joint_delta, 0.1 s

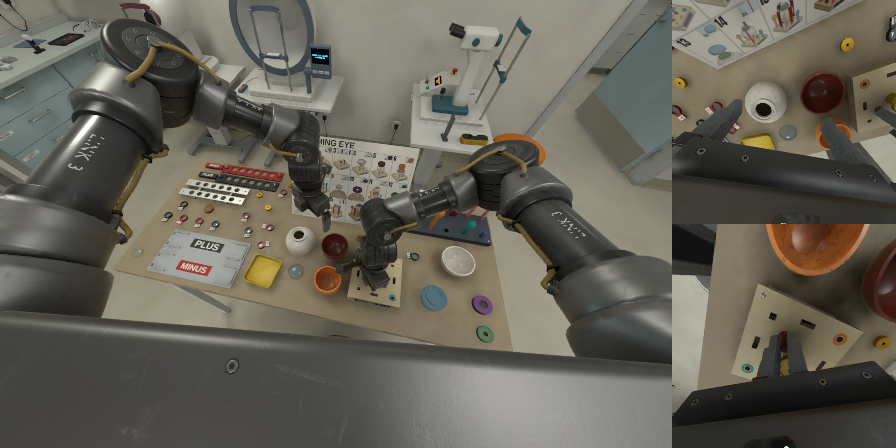R joints 77 6 -118 110 -66 -22 73, 360 -73 906, 0 0 -100, 88 48 0, 11. L joints 99 8 -127 95 -54 6 134, 514 105 1007, 0 0 -100, -67 -75 -1, 110. Torso joints 897. Base. Camera 120 5 1580, 54 4 -84, 7 -100 0

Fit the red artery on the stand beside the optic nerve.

R497500499498501497498496 B500500500
